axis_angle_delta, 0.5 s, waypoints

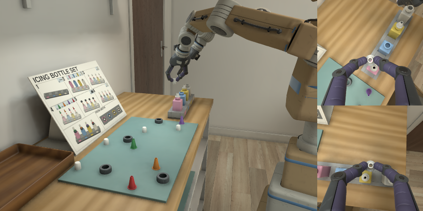R 666 -170 184, 51 18 -84, 34 -94 0, 10, tips 0 -13 146, 0 15 146. L 605 -1 183, 41 -34 -84, -64 -77 0, 11, tips 0 15 146, 0 -13 146. Base. Camera 55 1028 425, 50 -81 -30, -85 -53 0

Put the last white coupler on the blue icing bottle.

right position: -0.1 0.2 0.1; rotation: -1.00 -0.03 0.09 0.2; gripper: 0.0; thumb: 0.0 0.3 -0.1; index: 0.0 -0.4 -0.2
left position: -0.1 0.2 0.0; rotation: -0.90 -0.44 0.08 0.2; gripper: 0.0; thumb: 0.0 -0.2 -0.1; index: 0.0 0.3 -0.1
base: 0.3 -2.6 -5.3
